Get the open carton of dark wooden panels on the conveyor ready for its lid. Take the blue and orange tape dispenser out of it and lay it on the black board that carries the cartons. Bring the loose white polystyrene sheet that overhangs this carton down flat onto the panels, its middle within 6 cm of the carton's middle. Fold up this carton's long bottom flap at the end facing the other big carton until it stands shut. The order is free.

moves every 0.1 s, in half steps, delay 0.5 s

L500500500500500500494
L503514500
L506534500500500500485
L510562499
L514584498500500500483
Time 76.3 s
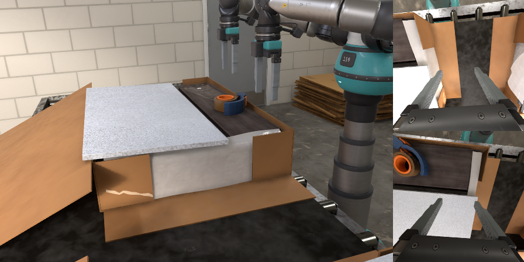C521 R526559551499600500528500404080e559509609 L545563477499600500529500404080e602514443

L517596501
L517602501500500500483
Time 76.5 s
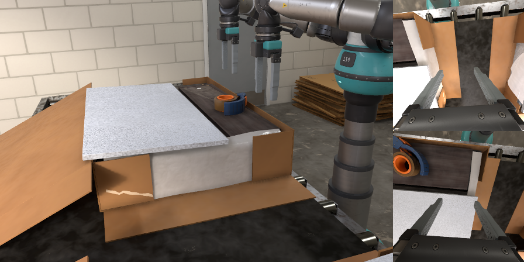C521 R526559551499600500528500404080e559509609 L545563477499600500529500404074e602514443

L517602501e508542490
L518602500500500500484e507536493
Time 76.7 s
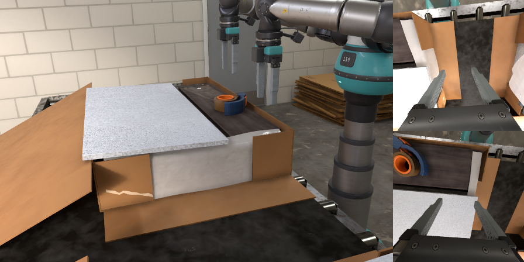C521 R526559551499600500528500404080e559509609 L546570477499600500529500404062e603517441

L518602500
L518604500500500500483
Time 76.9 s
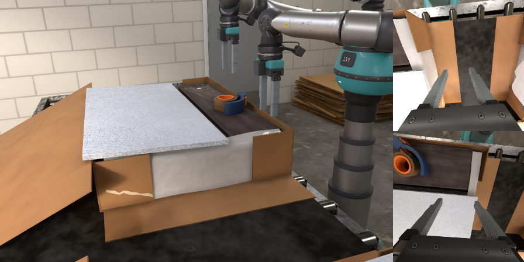C521 R526559551499600500528500404080e559509609 L547578477500600500529500404049e603520440

L516600499501500501500
L516602499501500501485
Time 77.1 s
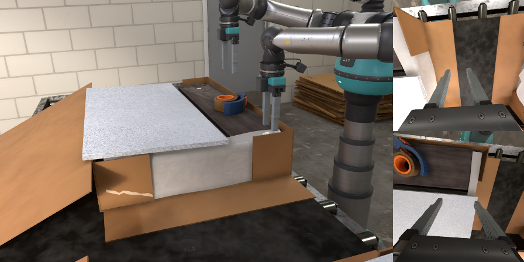C521 R526559551499600500528500404080e559509609 L549589477500600499529499404036e604525439

L514600501
L513602502500500500500
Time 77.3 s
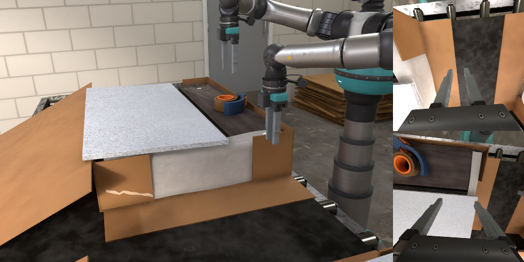C521 R526559551499600500528500404080e559509609 L551600477500600499529499404024e605529438

L508602500e493546519
L506602500e493546522
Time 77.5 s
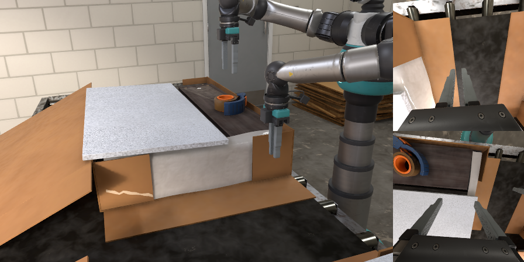C521 R526559551499600500528500404080e559510609 L553614476500600500529500404010e606537438

L503584500e493542522
L503562500e496532517
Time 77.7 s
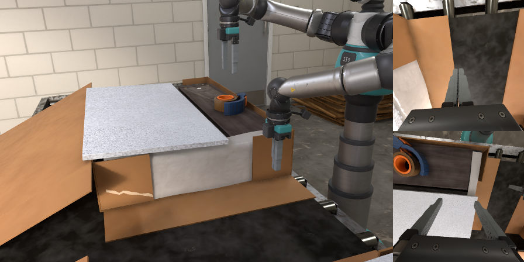C521 R526559551499600500528500404080e559509609 L554622476500600500529500404000e606540438

L500536500
hold
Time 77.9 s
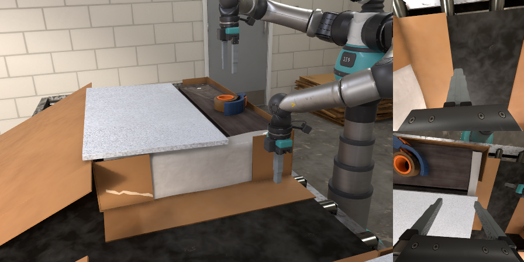C521 R526558551499600500528500404080e559509609 L556636477500600500529500404000e605548441

hold
hold
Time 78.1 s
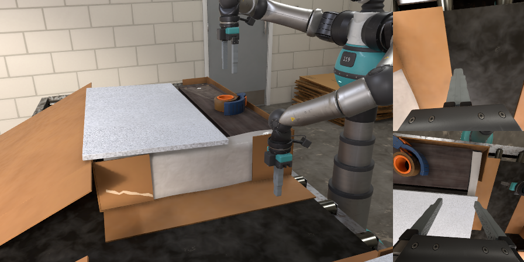C521 R526559551499600500528500404080e559509609 L556644477500600500529500404000e605550442

hold
L500502500
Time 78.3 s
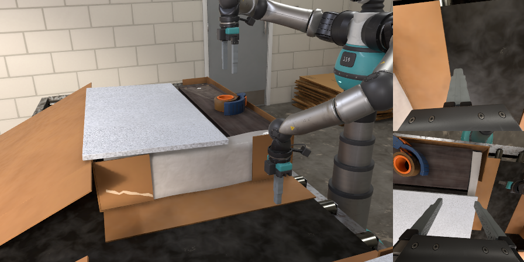C521 R526559551499600500528500404080e559509609 L556650477500600500529500404000e604555445

L500504503
L498508504
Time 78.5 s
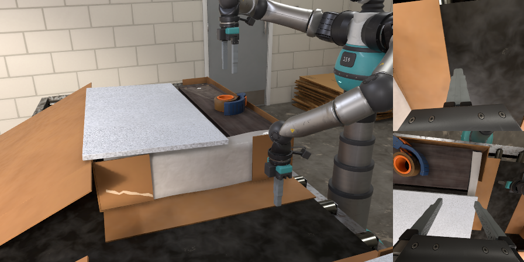C521 R526559551499600500528500404080e559509609 L556650477500600500529500404000e604555445

L497510506
L498510507
L500510506
L500512503
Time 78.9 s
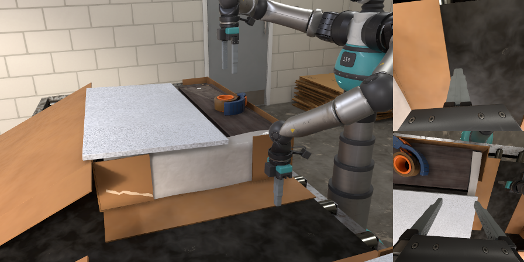C521 R526559551499600500528500404080e559509609 L556650477500600500529500404000e604555445

L500512500
L500510500
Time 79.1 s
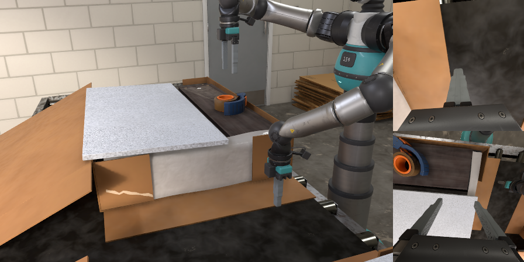C521 R526559551499600500528500404080e559509609 L556651477500600500529500404000e604555446

L500510500
L500512500
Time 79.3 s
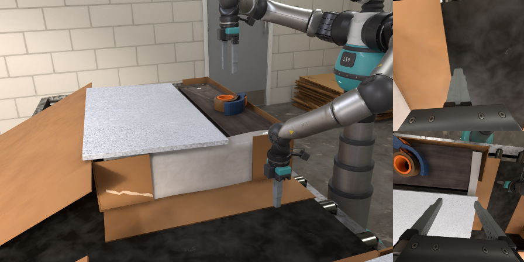C521 R526559551499600500528500404080e559509609 L556652478500600500529500404000e604556446

L500512500
L500512500
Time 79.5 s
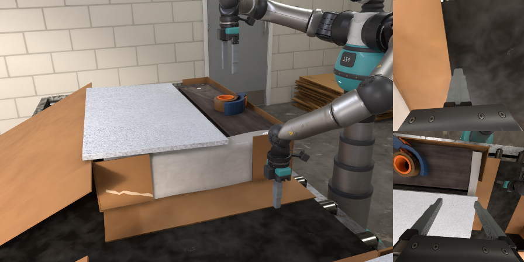C521 R526559551499600500528500404080e559509609 L556654478500600500529500404000e603557447

L500510500
L500500500
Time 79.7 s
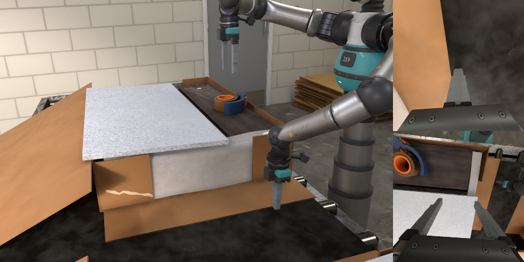C521 R526559551499600500528500404080e559509609 L556654478500600500529500404000e603558447

hold
hold
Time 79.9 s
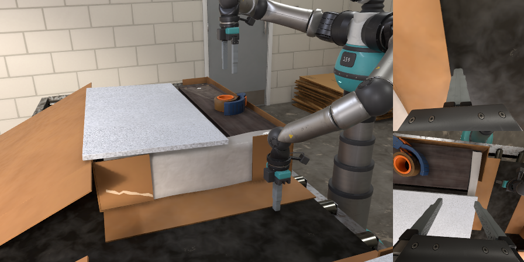C521 R526559551499600500528500404080e559509609 L556656478500600500529500404000e603558448

hold
hold
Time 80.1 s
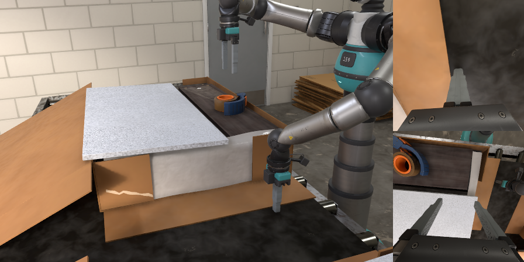C521 R526559551499600500528500404080e559509609 L556657478500600500529500404000e603559449

hold
hold
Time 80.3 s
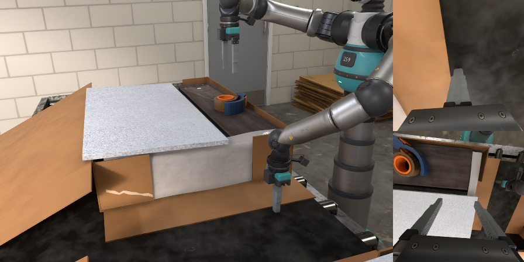C521 R526559551499600500528500404080e559509609 L556657478500600500528500404000e603559449

L499500501
L497498503
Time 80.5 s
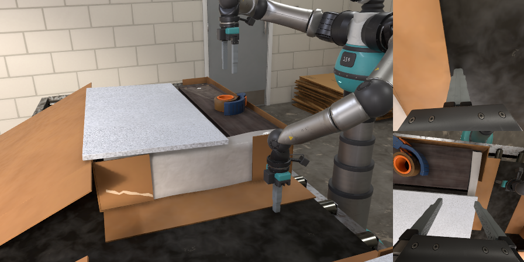C521 R526559551499600500528500404080e559509609 L556657478500600500529500404000e603559448

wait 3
L500500503
L498500507
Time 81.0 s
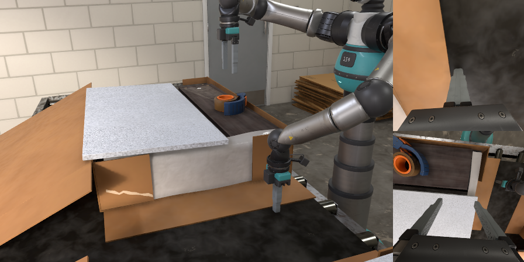C521 R526559551499600500528500404080e559509609 L556657478500600500529500404000e603559449

L497500511
L497500511
L497500511
L497500511
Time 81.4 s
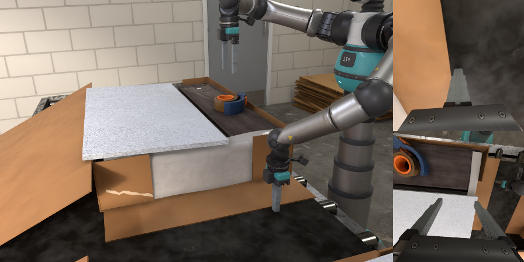C521 R526559551499600500528500404080e559509609 L556656478500600500529500404000e603559449

L496500514
L500500500500500500500
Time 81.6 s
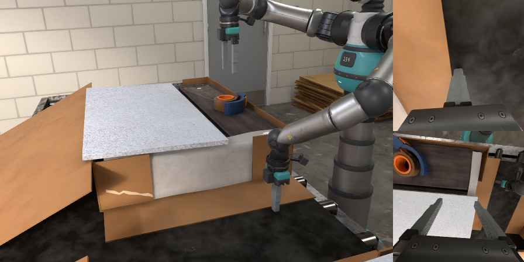C521 R526559551499600500528500404080e559509609 L555656479500600500529500404000e602559449

hold
hold
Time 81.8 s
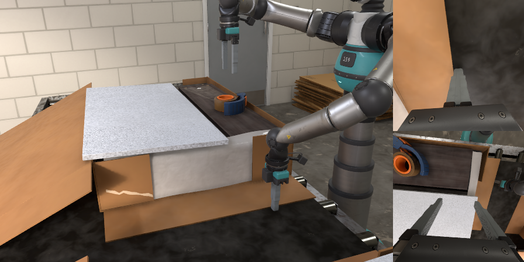C521 R526559551499600500528500404080e559509609 L555656480500600500529500404000e602559450

hold
hold
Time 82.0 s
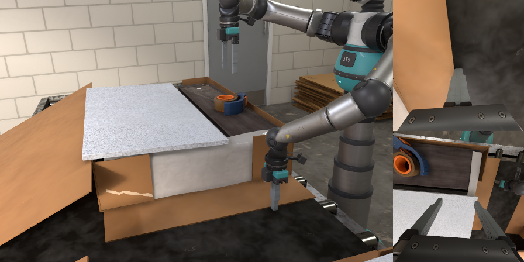C521 R526559551499600500528500404080e559509609 L555656481500600499529499404000e602559450

hold
L500492503503500500500
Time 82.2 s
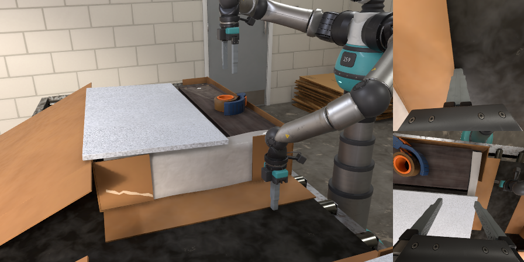C521 R526559551499600500528500404080e559509609 L555656481500600499528499404000e602560450

L500482503
L500468506511500503500
L498454510522500507500
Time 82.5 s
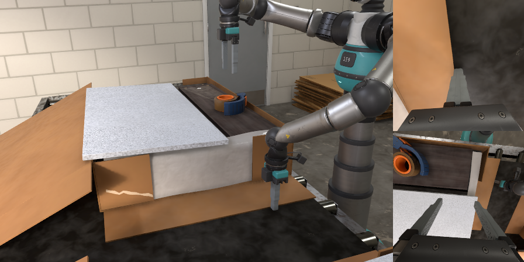C521 R526559551499600500528500404080e559509609 L555656481500600499529499404000e602560450

L495442515532500509500
L493436522536500510500
L491436529538500512500
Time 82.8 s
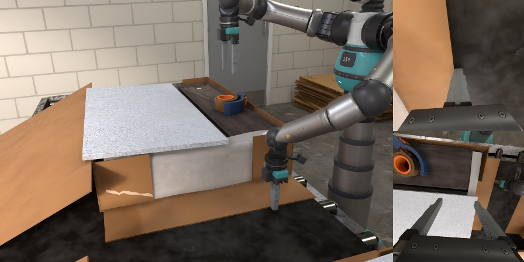C521 R526559551499600500528500404080e559509609 L555656481500600500529500404000e602559450

L490440533535500512500
L492464524522500507500
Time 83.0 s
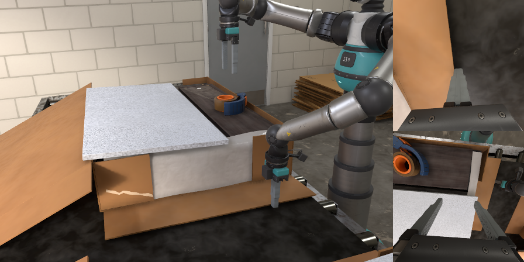C521 R526559551500600500528500404080e559509609 L555652481498600505529505404000e605557445

L495486513
hold
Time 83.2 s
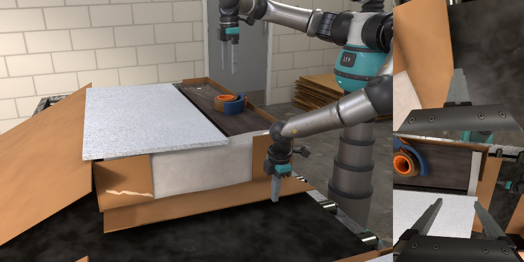C521 R526559551499600500528500404080e559509609 L555645482496598517529517406000e610555441

L498500504501500501500
hold
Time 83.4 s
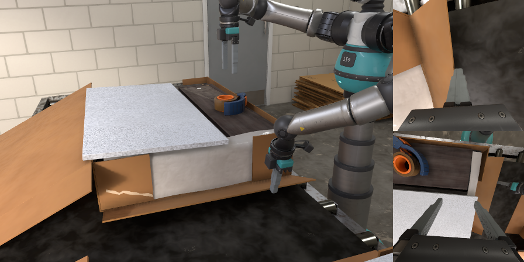C521 R526559551499600500528500404080e559509609 L554639485491595530528531409000e613553438

hold
L502510496515502505500
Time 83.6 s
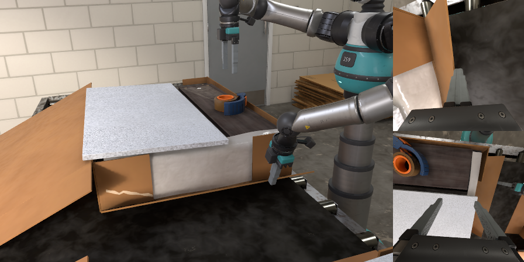C521 R526559551499600500528500404080e559509609 L553636487490593535527537411000e614553437

L503518492531502510500
L498530504535500512500
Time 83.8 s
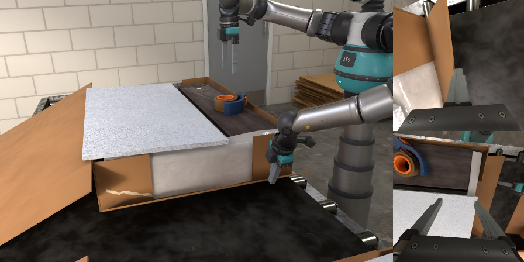C521 R526559551499600500528500404080e559509609 L553635487490593536527537411000e614553437

L493528525535498512500
L485492546535500512500e508528512
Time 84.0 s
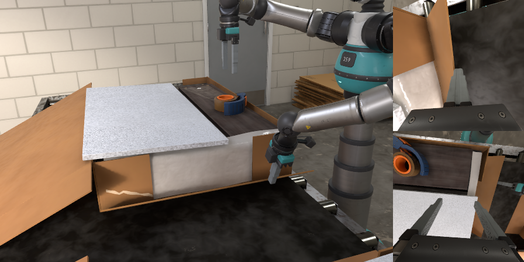C521 R526559551499600500528500404080e559509609 L553635487489593536527537411000e614553437

L483454550531500510500
L480436558519500507500
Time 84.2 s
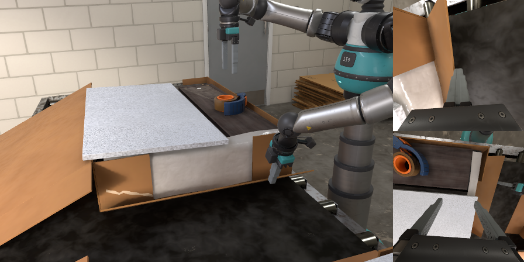C521 R526559551499600500528500404080e559509609 L553636487488591540526541413000e616554436

L480442567
L476452575500500500500
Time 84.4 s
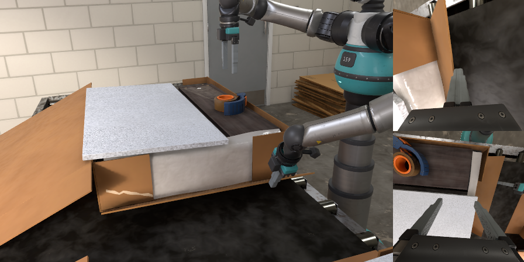C521 R526558551499600500528500404080e559509609 L553639486485585551524553419000e620558436

L478464577
L481476568
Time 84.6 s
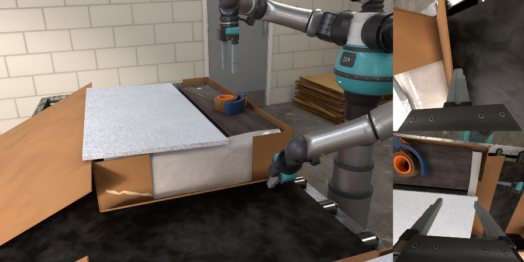C521 R526559551500600500528500404080e559509609 L552639491482576562522564427000e621562438

L484484557e465494518
L488492540
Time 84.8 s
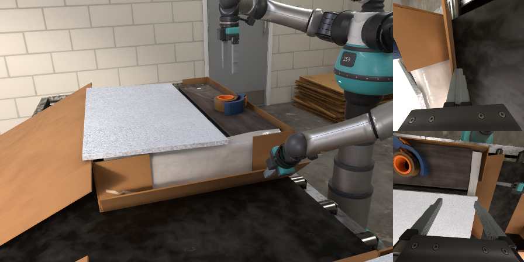C521 R526559551499600500528500404080e559509609 L550632497480571568520571432000e620561438

L492496526
L495498518
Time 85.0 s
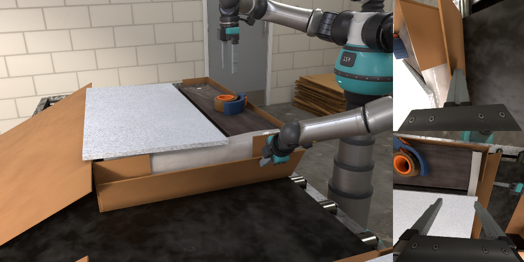C521 R526559551499600500528500404080e559509609 L548627505480571568520571432000e617560439

L497498511
hold
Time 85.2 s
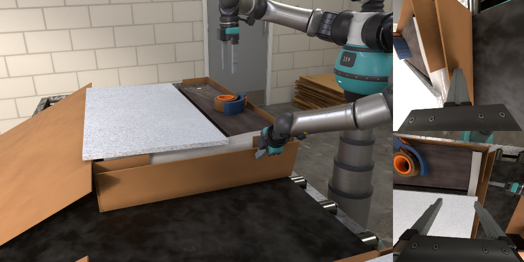C521 R526559551499600500528500404080e559509609 L546624512480571568520571432000e613559441

hold
R501504507500508500500 L505492485497500500510
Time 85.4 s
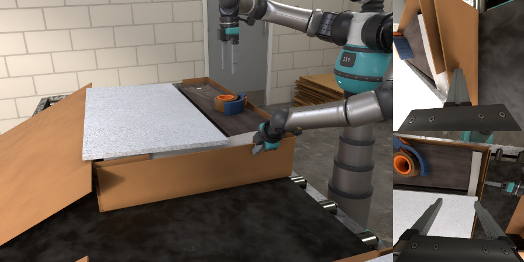C521 R526559551500600500528500404080e559510609 L544623517480571568520571432000e610559442

R504508513500518500496 L512486460493500498515
R505514520500528500500 L522480429489500497500
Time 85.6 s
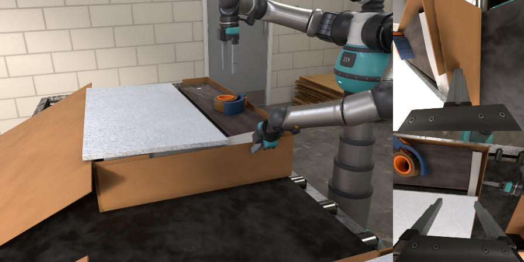C521 R526559551499600500528500404080e559510609 L544623519480571568520571432000e609559443

R506516524500534500500 L529474409487500495518
R506518527500536500500 L533470400485500495500e546454456
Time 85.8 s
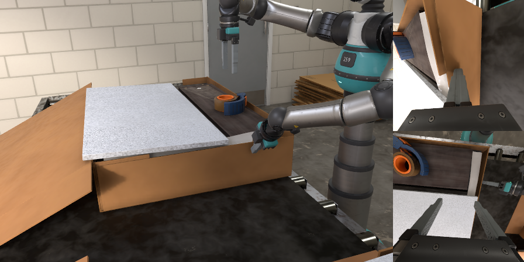C521 R526559551499600500528500404080e559510609 L544623519480571567520570432000e609559443

R509518527500538500495 L537470404485500495512e546454461
R509518527500538500500 L539468403485500495500
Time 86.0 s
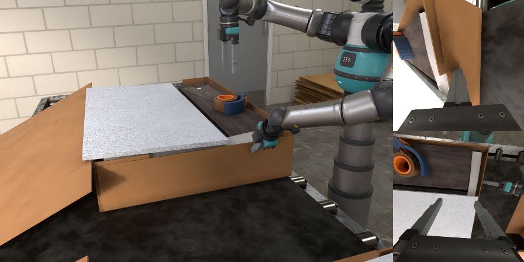C521 R526559551499600500526500404080e559510609 L544622518480571567520570432000e609558443

R506516527500538500500 L540466404485502495511
R506518527500538500497 L539466406485502495500
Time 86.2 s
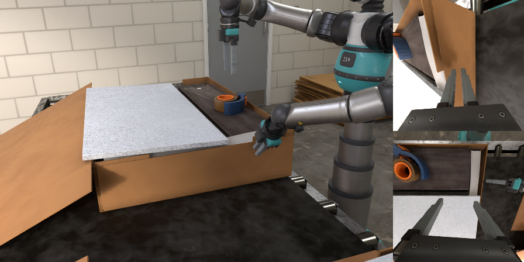C521 R527560553499600500517500401076e560510611 L546620511481574564521567429015e612555439

R506518527500538500495 L540466404485500495511
R507518526500536500500 L542466406483500494500
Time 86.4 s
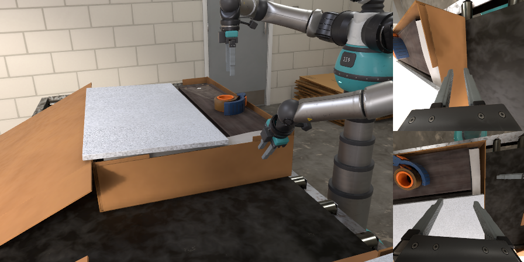C521 R528562556499600500503500400076e561511614 L550617500482578560522563425025e617551434

R507518526500538500497 L540466404483500494512
R506518527500538500500 L539466406485502495500
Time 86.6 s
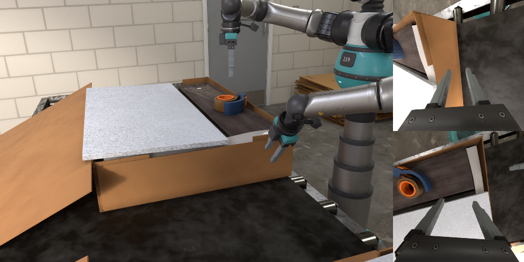C521 R529564559499600500489500401071e562512617 L554613490483582555523558422036e623546430

R507518529501538499500 L540466404485500495511
R509518527501536499500 L540466404485500495500
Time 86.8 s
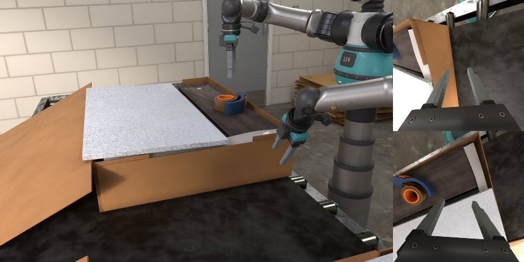C521 R529567563499600500471500404066e564514621 L559609477485586549524552418049e632541426

R507518526500536500495e517502522 L538468411485500495506
R506518527500538500500 L530474429487500495500
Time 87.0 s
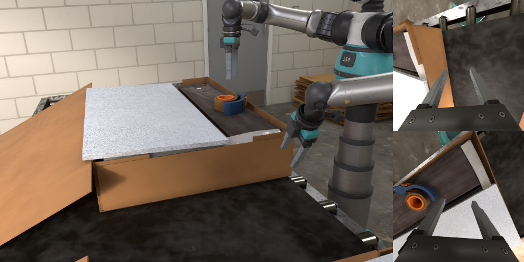C521 R530568565499600500462499408066e565514622 L562606469486588545525547416055e634539425

R506516527500538500500 L521482451492500497500
R506518527500536500500 L510492475
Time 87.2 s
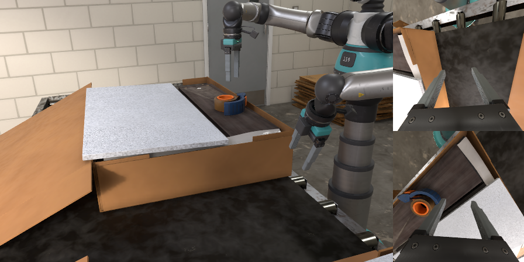C521 R530570568499600500449499414063e566515625 L567602459487591540525542413066e639536424

R506518527500538500495 L503498492
R507516526500538500500 L500500500499500499500
